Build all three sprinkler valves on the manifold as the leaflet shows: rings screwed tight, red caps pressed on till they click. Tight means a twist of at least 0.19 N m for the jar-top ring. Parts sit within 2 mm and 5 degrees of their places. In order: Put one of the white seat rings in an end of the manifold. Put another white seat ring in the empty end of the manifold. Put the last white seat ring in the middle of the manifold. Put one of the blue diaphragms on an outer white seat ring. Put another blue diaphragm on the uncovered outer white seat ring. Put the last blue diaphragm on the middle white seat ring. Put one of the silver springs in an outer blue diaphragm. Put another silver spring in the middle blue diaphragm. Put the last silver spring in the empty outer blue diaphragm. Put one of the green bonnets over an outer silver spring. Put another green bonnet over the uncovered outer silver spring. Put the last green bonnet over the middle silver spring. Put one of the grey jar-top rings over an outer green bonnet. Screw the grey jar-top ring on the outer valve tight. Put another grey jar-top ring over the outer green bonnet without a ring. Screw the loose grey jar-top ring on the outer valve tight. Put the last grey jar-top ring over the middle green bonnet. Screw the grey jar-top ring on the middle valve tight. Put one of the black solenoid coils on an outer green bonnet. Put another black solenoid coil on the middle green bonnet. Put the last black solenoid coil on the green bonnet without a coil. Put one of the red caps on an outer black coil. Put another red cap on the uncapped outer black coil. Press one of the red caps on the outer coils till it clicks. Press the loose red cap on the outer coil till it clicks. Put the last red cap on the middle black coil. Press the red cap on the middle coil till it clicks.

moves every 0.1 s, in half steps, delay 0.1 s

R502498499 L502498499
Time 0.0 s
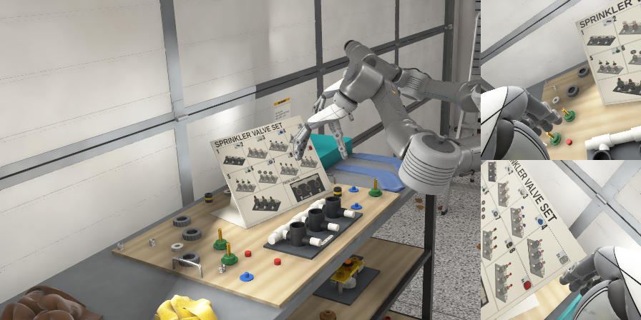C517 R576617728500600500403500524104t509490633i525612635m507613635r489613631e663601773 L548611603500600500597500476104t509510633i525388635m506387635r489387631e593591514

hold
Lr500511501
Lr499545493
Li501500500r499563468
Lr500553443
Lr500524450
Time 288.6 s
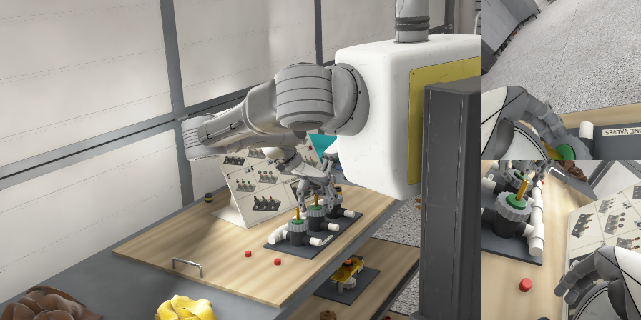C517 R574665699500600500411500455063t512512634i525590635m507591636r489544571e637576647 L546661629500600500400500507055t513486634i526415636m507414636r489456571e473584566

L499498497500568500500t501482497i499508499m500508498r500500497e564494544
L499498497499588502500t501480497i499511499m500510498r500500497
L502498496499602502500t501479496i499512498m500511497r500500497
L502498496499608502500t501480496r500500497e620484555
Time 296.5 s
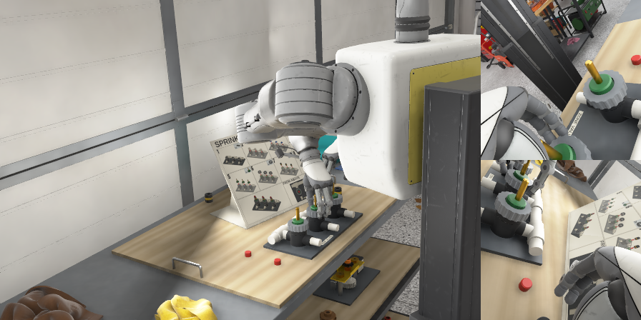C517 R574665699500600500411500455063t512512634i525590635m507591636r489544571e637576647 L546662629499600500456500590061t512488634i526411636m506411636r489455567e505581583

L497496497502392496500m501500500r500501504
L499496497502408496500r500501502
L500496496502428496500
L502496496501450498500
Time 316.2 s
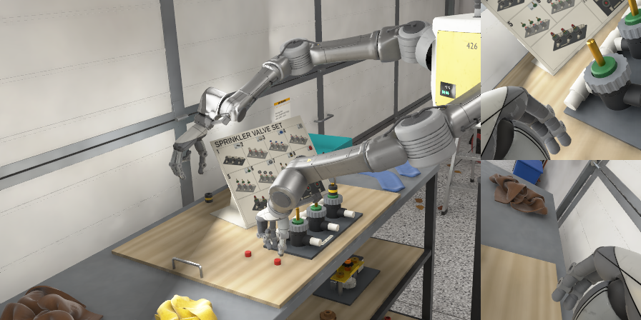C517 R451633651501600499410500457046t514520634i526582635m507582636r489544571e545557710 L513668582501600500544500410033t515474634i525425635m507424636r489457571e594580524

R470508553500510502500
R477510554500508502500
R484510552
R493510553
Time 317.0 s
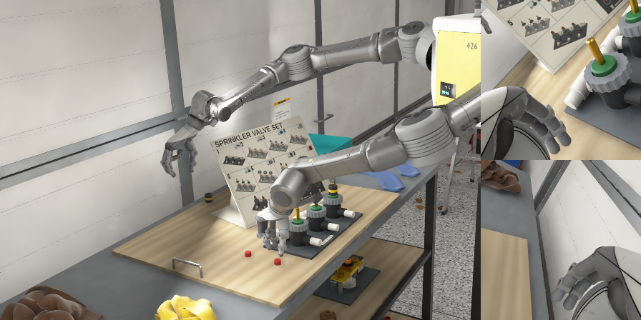C517 R442639673500600500407500464046t514520634i526582635m507582636r489544571e546561711 L513668582500600500544500410033t515474634i525425635m507424636r489457571e594580524

R519516559500494500500
R528520566502492500500 L504498499
R533518569500490502500
R540520571500490500500
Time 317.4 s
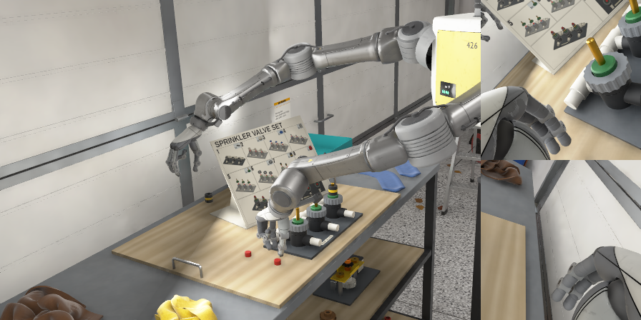C517 R445643687500600500408500460046t514520634i526582635m507582636r489544571e549562717 L513668582500600500544500410033t515474634i525425635m507424636r489457571e594580524

R546524574500488500500
R553526577500486500500
R558526580500484500500
R562528581500482498500
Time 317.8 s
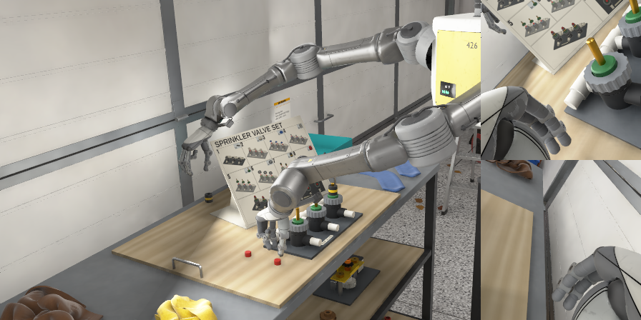C517 R454648702499600500412500452046t514520634i526582635m507582636r489544571e556563728 L513668582500600500544500410033t515474634i525425635m507424636r489457571e594580524

R566530582500482498500
R569530584500482500500e532522536
R573532583500480500500e533520532
R575532582500480498500
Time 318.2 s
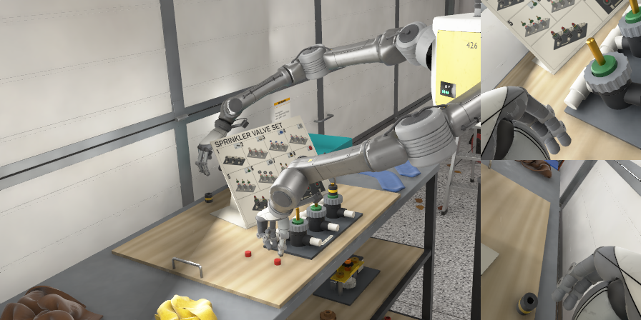C517 R466655720499600500419500441046t514520634i526582636m507582636r489544571e565566738 L513668582500600500544500410033t515474634i525425635m507424636r489457571e594580524

R574532580500480498500
R566528570500482498500
R555524558500486498500
R541518540500490498500
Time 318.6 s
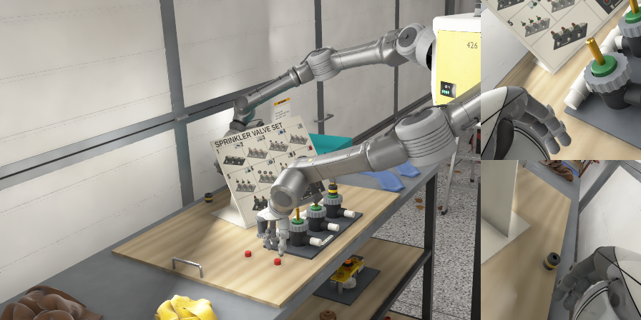C517 R481662736499600500429500430046t514520634i526582635m507582636r489544571e573570745 L513668582500600500544500410033t515474634i525425635m507424636r489457571e594580524

R530512524500494498500
R516504509500496500500
hold
hold
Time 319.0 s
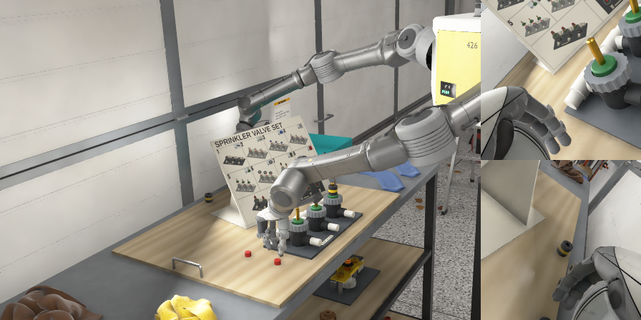C517 R486665743500600500432500426046t514520634i526582635m507582636r489544571e576573747 L513668582500600500544500410033t515474634i525425635m507424636r489457571e594580524

hold
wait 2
R504494499
hold
L504496499
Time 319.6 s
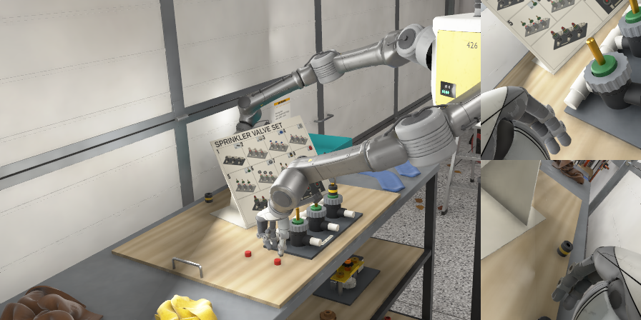C517 R487665743500600500433500426046t514520634i526582635m507582636r489544571e576573747 L513668582500600500544500410033t515474634i525425635m507424636r489457571e594580524

hold
hold
R501508496t501504500i500496500m500496500
R501522496t501506500i500495500m500495500
R501530496i500495500m500494500
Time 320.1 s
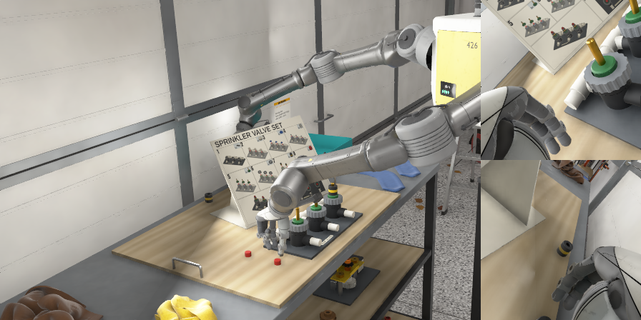C517 R486666743500600500433500426044t514521634i526581636m507581636r489544571e576573746 L513668582500600500544500410033t515474634i525425635m507424636r489457571e594580524

R504530497t501504500i500495500m500494500
R503524497t500503500i500495500m500494500
R504516499t500503500i500495500m500494500
R504506499t501503500i500494500m500494500
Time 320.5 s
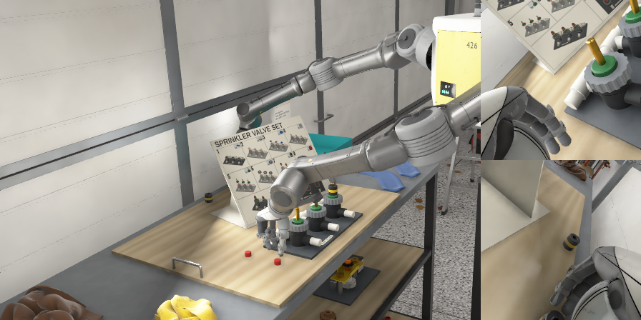C517 R486673742500600500433500426031t515527634i526574636m507573636r489544571e574579743 L513668582500600500544500410033t515474634i525425635m507424636r489457571e594580524

Rt501504500i500494500m500494500
Ri500494500m500494500
Rt500499500i499494500m500499500
Rt500504499i499498499m500497498
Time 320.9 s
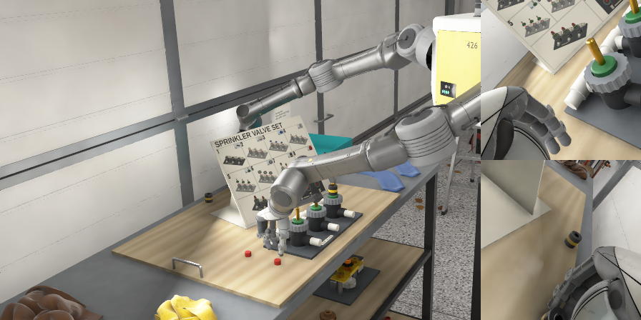C517 R486674743500600500433500426022t515529634i526568636m507567636r489544571e574580742 L513668582500600500544500410033t515474634i525425635m507424636r489457571e594580524

Rt501511497i499496498m500495497r500500498
Rt501515497i499496498m500494498r500500497
Rt501513497m500495498r500500497
Rt501512497i499494498r500500497
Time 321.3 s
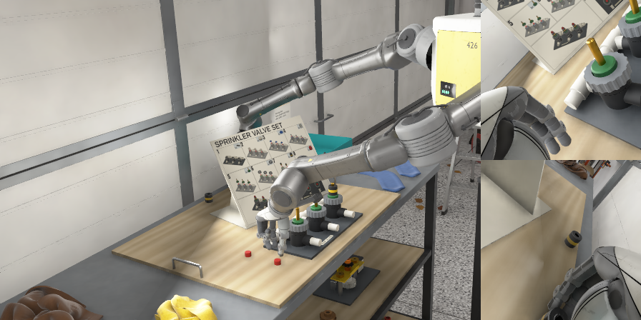C517 R486674743500600500433500426020t515530634i526567635m507566635r489544569e574580742 L513668582500600500544500410033t515474634i525425635m507424636r489457571e594580524

R503494497t501512497m499494497r500500497
R503482495t501512497r500500497
R503468495500498500500t501512497r500501497e493478504
R502448489500494500500t501512497m500494498r500501497
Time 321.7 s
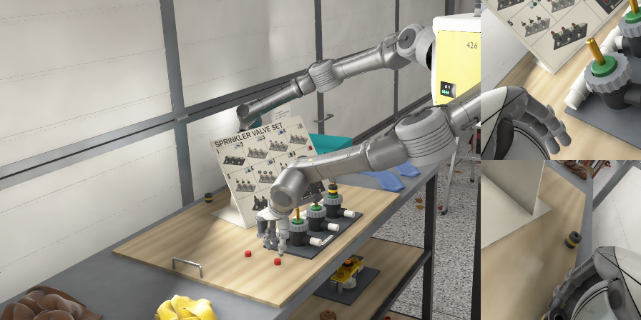C517 R486673742500600500433500426020t515530634i526567635m506566635r489544566e574579742 L513668582500600500544500410033t515474634i525425635m507424636r489457571e594580524

R498430482500490500500t501513497r500501497
R498416472500486500500t501514496i499493498r500501497
R497410466500484500500t501516496i499492498m500492497
R498404460500482500500t501517496r500501498
